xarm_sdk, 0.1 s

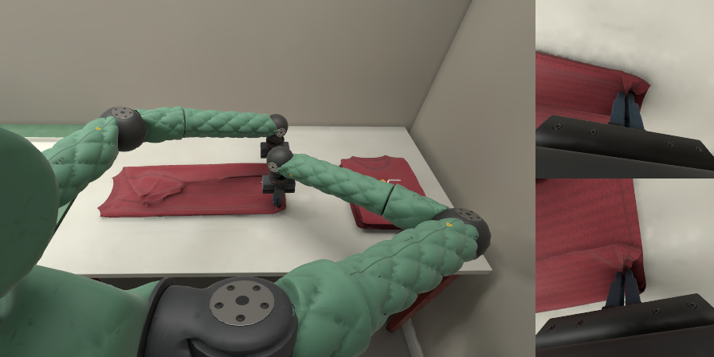R 647 -332 823, 0 0 -100, 5 -100 0, 5. L 830 -325 823, 0 0 -100, 4 -100 0, 4. Base. Camera -12 -269 1625, 70 -3 -72, -2 -100 2
right.set_servo_cartesian([647.2, -332.3, 823.2, -179.9, -0.1, 2.8])
right.set_gripper_position(36)
left.set_servo_cartesian([830.2, -324.8, 822.9, -179.7, 0.0, 2.3])
left.set_gripper_position(29)
base.move(0.0, 0.0, 0.0)

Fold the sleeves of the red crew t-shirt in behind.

right.set_servo_cartesian([646.7, -333.0, 822.5, -179.9, -0.1, 2.7])
right.set_gripper_position(291)
left.set_servo_cartesian([829.4, -324.8, 821.9, -179.7, -0.1, 2.3])
left.set_gripper_position(292)
base.move(0.1, -0.2, 0.0)
